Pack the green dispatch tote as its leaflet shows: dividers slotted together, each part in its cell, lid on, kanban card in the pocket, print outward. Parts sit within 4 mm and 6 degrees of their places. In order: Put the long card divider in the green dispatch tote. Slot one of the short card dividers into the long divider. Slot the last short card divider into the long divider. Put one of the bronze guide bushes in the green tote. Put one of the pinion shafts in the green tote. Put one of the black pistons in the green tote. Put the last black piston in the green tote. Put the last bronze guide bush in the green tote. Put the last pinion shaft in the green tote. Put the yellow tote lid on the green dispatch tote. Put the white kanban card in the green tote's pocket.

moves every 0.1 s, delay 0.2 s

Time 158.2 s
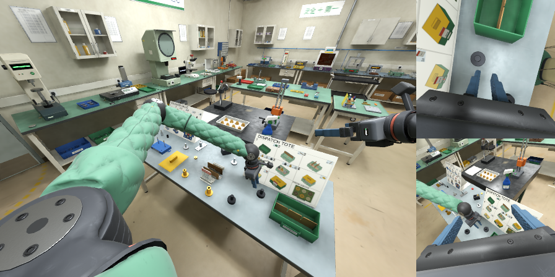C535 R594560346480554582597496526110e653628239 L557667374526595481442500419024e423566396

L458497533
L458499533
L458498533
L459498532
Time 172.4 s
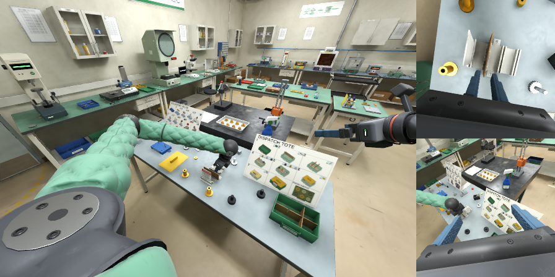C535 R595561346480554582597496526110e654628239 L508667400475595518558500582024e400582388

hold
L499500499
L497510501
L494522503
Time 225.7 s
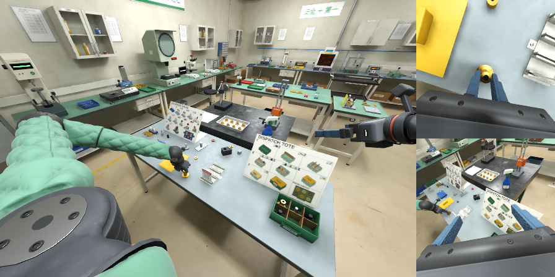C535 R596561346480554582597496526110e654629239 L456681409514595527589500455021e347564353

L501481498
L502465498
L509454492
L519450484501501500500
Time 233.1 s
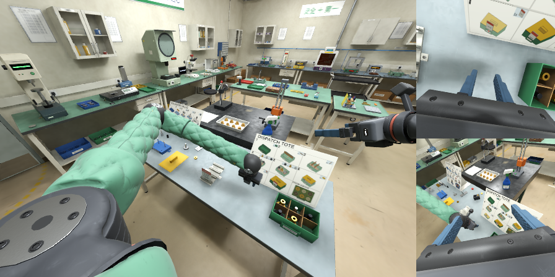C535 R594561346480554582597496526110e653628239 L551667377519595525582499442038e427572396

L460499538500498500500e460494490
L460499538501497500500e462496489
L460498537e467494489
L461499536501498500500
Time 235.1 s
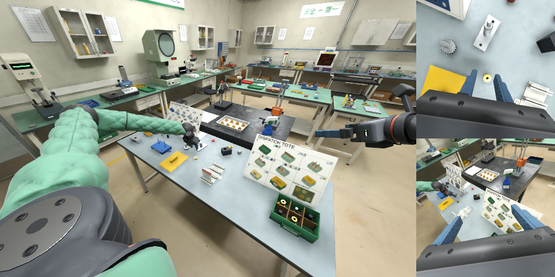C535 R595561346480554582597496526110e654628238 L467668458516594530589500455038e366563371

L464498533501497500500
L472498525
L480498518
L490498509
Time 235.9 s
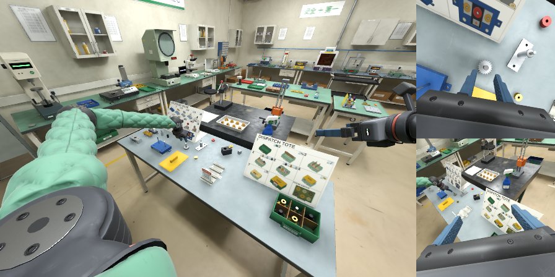C535 R595560346480554582597496526110e655628238 L445668478515594531591500458038e364564370

L500497498
L501497497
hold
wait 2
L502510502e517503513
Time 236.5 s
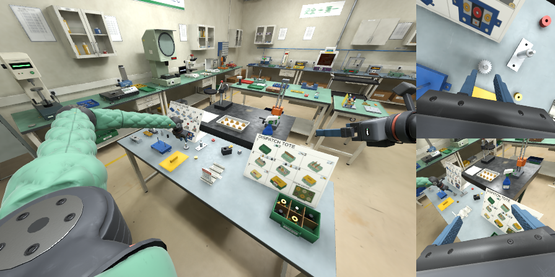C535 R595560346480554582597496526110e655628238 L446668478515594532591500458038e364564369

L504521506
L505525508
L504523507
L503517505
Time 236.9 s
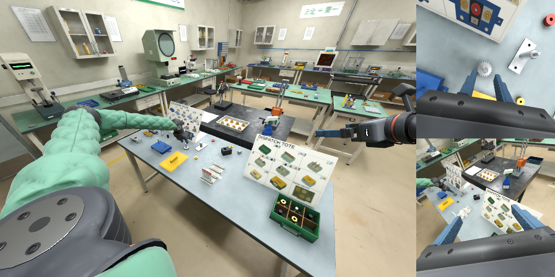C535 R595561346480554582597496526110e655628238 L447674480515594532591500459038e368565372

L502511502
L501505500
hold
hold
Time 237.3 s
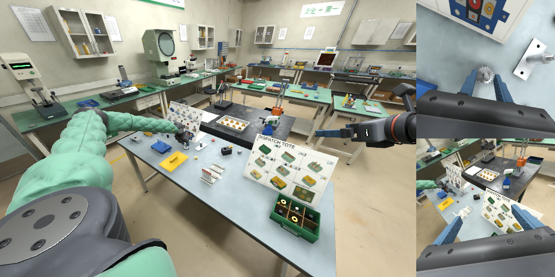C535 R595561346480554582597496526110e654628238 L448682482515594531591500459038e372568375

L500497499500500500462
L500498499
hold
hold
hold
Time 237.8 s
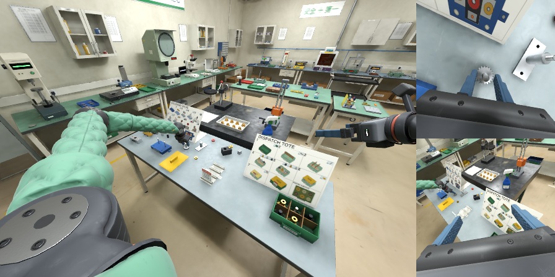C535 R595561346480554582597496526110e654628238 L448682482515594531591500459033e373568375

hold
L500495498
L500481498
L502464497
L508453492
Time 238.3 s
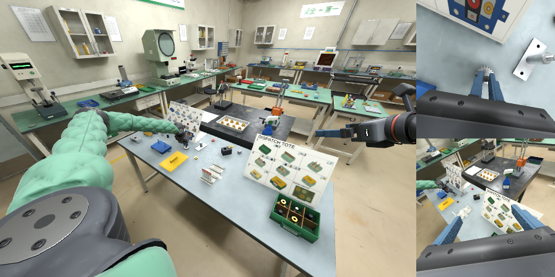C535 R595561346480554582597496526110e654628238 L448681482515594531591500459013e372567374

L515452484e495487497
L526461474500501500500e499489500
L534474466500502500500e502493502
L538489462
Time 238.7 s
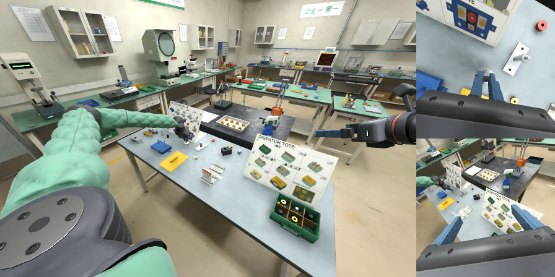C535 R595561346480554582597496526110e654629237 L452664478515594532591500458013e366562371

L541494460500502500500
L541498459499503500500
L540498459
L541497459500502500500e517501512
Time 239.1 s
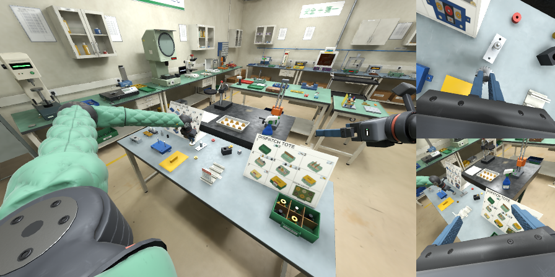C535 R595560346480554582597496526110e654628238 L466659465515594531590500456013e366561371

L540497459500502500500e519499513
L540497459500503500500e521501514
L539498460e521502514
L539499460500502500500e524504515
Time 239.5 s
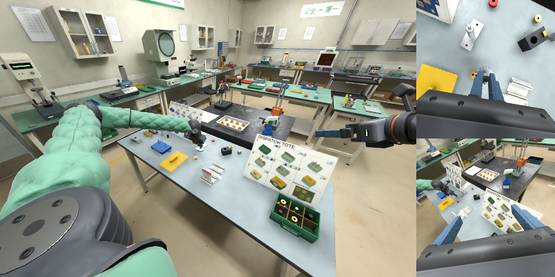C535 R595561346480554582597496526110e654629238 L485660446516594530588500453013e372562375

L540498460500502500500e526503516
L541497459500502500500e529502517
L540498459500502500500e530503517
L540497459500503500500e532503517
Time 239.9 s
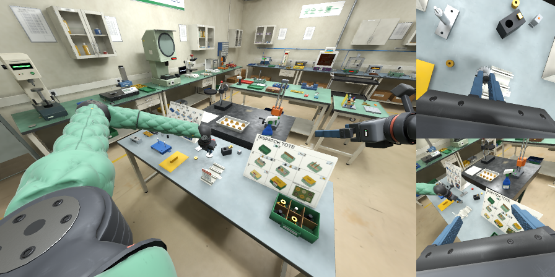C535 R595561346480554582597496526110e654628238 L499660432517594530587500451013e377562379

R500499498 L539498460e535505517
L541497459500502499500e538506517
L540498459500502499500e541504517
L539498460500502500500
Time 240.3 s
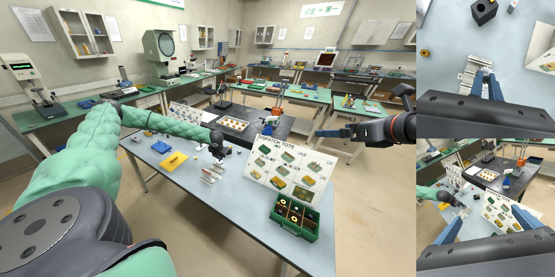C535 R595561346480554582597496526110e654628238 L516660416518594530586500448013e389563385

L539497460500502500500
L540498458500503500500
L540498459e550507513
L540498459500502500500e553506512
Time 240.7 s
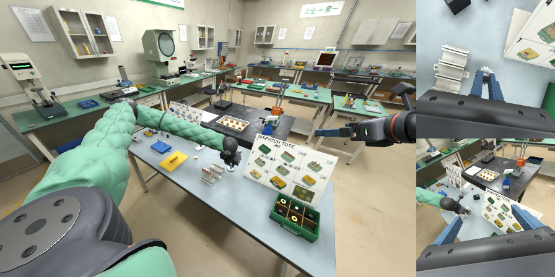C535 R595560346480554582597496526110e654628239 L533659399519594529584500446013e404564391

L540497460500502500500e553507510
L540499459499503500500e553509508
L540497460e554508506
L540498459500502499500e555508504
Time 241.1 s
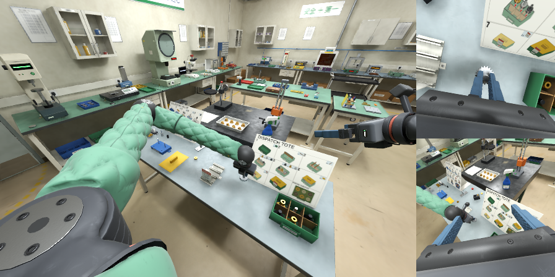C535 R595561346480554582597496526110e653628239 L551660381519594529582500443013e428568397

L539498459501502499500e555508502
L539498459500502500500e557509499
L538498460500502500500e557511496
L539498460500503500500e556510494
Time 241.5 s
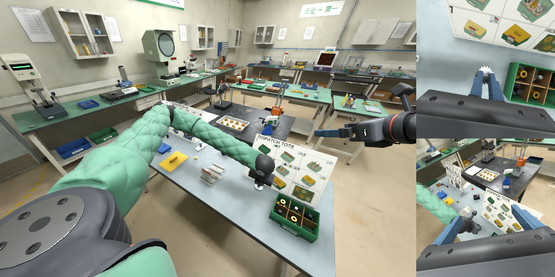C535 R594561346480554582597496526110e653628239 L568660364521594528580500441013e450571398

L539498460e556509492
L539498460500502500500e554511490
L538498460500502499500e554509487
L538497460500502499500
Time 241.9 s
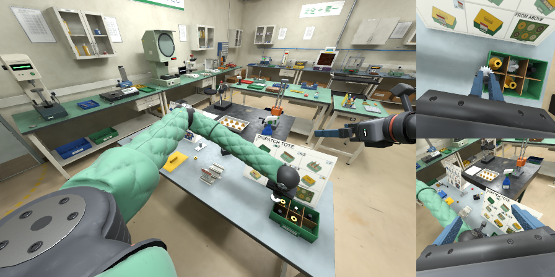C535 R594561346480554582597496526110e653628239 L583660350521594527579500438013e467573396

L539497460500502499500
L537499462500502500500e550510481
L534500465500502500500e546507481
L523504476
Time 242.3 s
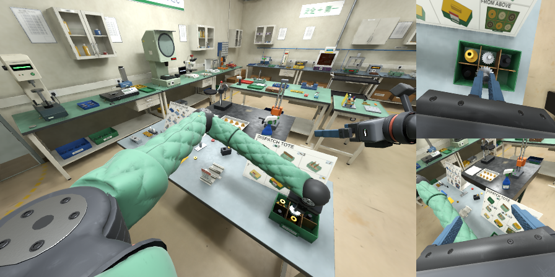C535 R594561346480554582597496526110e652628239 L599660333522594526577500436013e488576391

L512509485500501499500
L504507494
hold
hold
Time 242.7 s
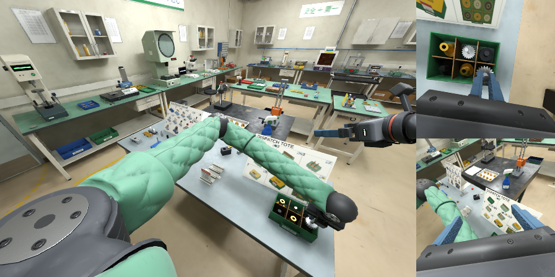C535 R594561346480554582597496526110e652628240 L610662323522594526576500435013e502579385

L498498499
hold
hold
L498498500
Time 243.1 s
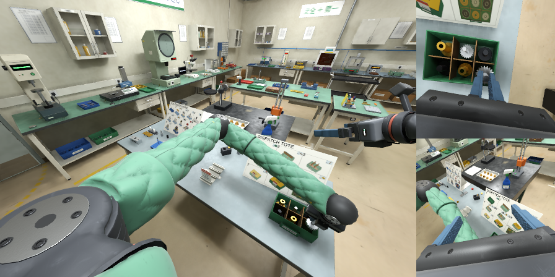C535 R594561346480554582597496526110e652628239 L610663322523594526576500435013e503580384

L497499501
hold
hold
hold
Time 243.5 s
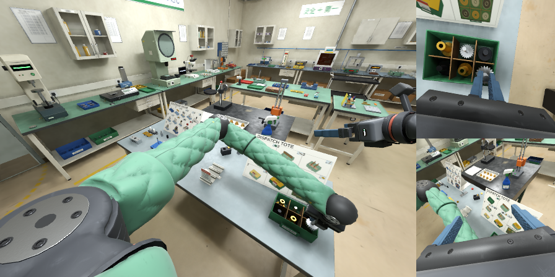C535 R594561346480554582597496526110e652628240 L610663323523594526576500435013e502580385

hold
L499507500
L499517500499500500500
L498524499
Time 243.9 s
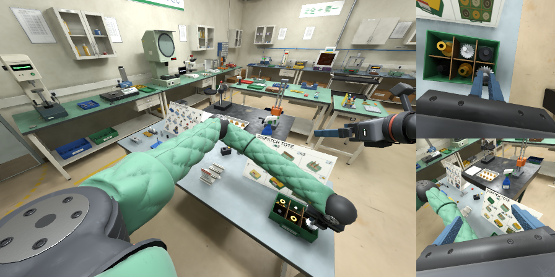C535 R594561346480554582597496526110e652628240 L610663323523594526576500435013e502580385

L499526500
L498524500e501515496
L498519499e502512496
L499514499e502511496
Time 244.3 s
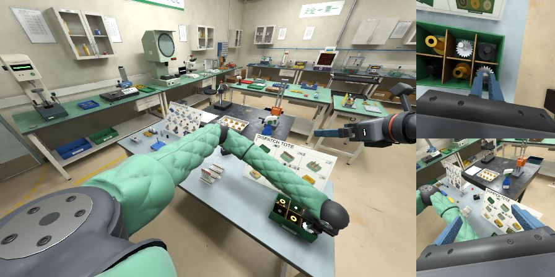C535 R594561346480554582597496526110e652628239 L610676323523594525576499435013e502588383

L499511499500500500510e501509497
L498506499500500499508
hold
hold
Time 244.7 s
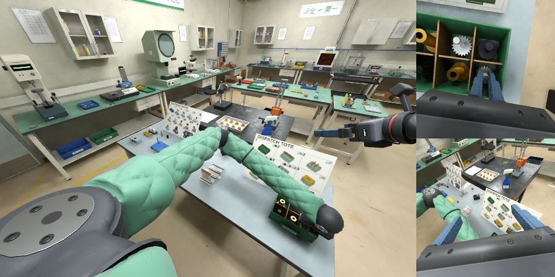C535 R594561346480554582597496526110e652628240 L610681323523594525576499435013e503591382

L499498500
hold
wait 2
L499481500
L496465502500500500519
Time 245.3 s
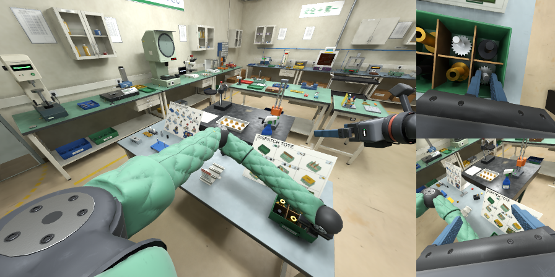C535 R594561346480554582597496526110e652628239 L610681323523594525576499435021e502591382

L484461509e486477512
L469469518e470478518
L458480526500499501500e458484520
L451488530e450491519
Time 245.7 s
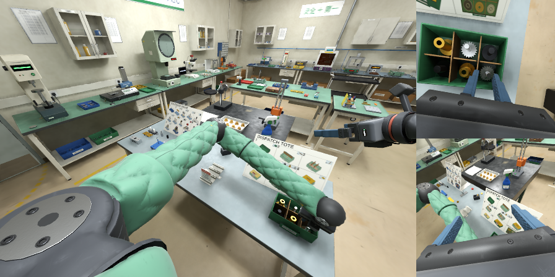C535 R594561346480554582597496526110e652628240 L604668326524594525576499434040e495582388

L450493530e447493517
L451493530500499500500e446491515
L451492530e443490513
L450492530500499500500e440489511
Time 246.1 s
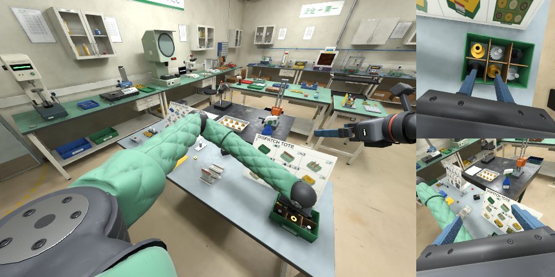C535 R594561346480554582597496526110e653628239 L585664339523594526576499435040e474577395

L450493530e442489507
L451493529500499501500e443491504
L450493531e438490502
L451492530e441489498
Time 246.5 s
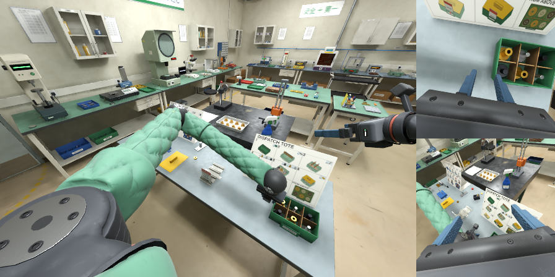C535 R594561346480554582597496526110e653628239 L564661351522594526577499436040e448572398

L451493530500499500500e440489495
L451494530e440490492
L452494529500499501500e441490490
L452495529500499501500e444493486
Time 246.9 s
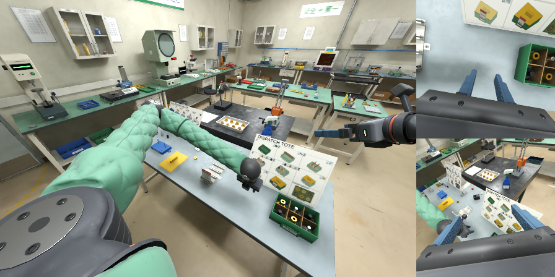C535 R594561346480554582597496526110e653628239 L544659364522594526578499437040e421567396

L450496530e440492483
L451498529500499500500e444495480
L452498529e447496478
L453498529500499501500e452494478
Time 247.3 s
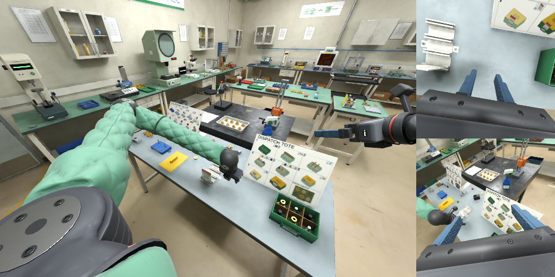C535 R595561346480554582597496526110e653628239 L523658377522594526578499438040e395564388

L452501529500499501500e453496476
L452500530e455496474
L452501529500499500500
L451503529
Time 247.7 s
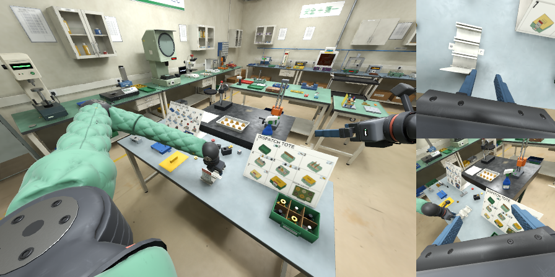C535 R595561346480554582597496526110e654628239 L506658388521594526579499439040e378562380

L451504530
L452505528500499501500
L452505529
L453504529501499500500
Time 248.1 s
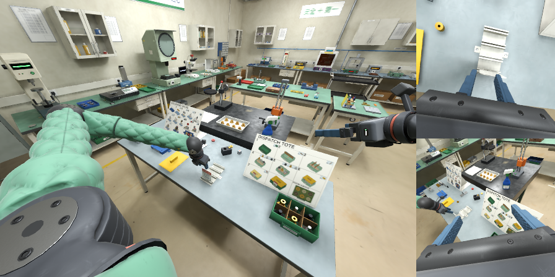C535 R595560346480554582597496526110e654628239 L485660401521594526580499439040e360562367

L451505530501499500500
L451505529
L451505529500499501500
L453504529500498500500
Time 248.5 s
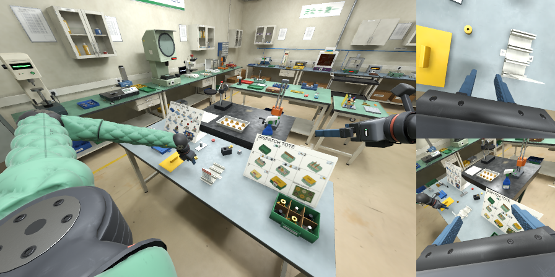C535 R595561346480554582597496526110e654628239 L465663414520594526580499440040e348562354

L453505529
L452505529
L453504528
L457504526501499501500
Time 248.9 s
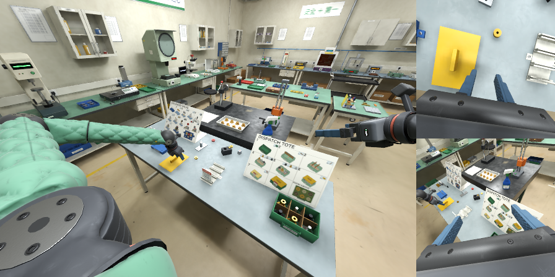C535 R596561346480554582597496526110e655628239 L442666428520595526581499442040e339562344

L465503520
L476501514
L488500507
L496499501
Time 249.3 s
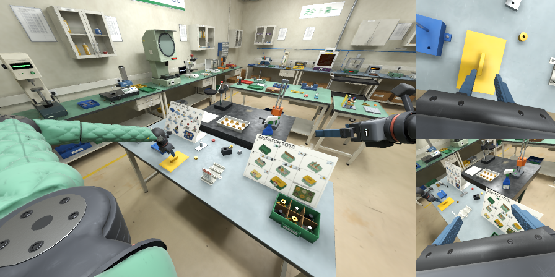C535 R596561346480554582597496526110e655628239 L428668437519595527582500442040e337561341

hold
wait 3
L502498498
hold
L502497498
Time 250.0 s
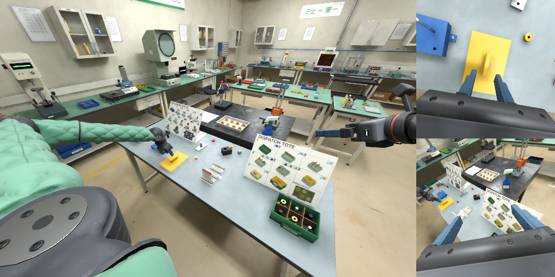C535 R596561346480554582597496526110e655628239 L426668438519595527582500442040e337561340

hold
hold
hold
L502510501
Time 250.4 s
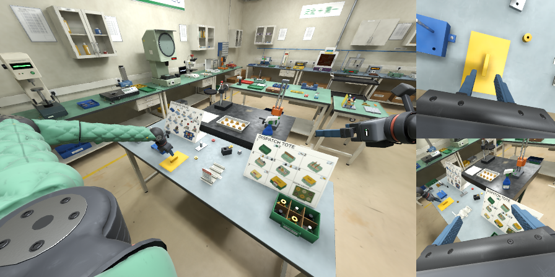C535 R596561346480554582597496526110e655628239 L427668438519595527582500443040e337561340

L504521505
L506527507
L505525506
L504522505
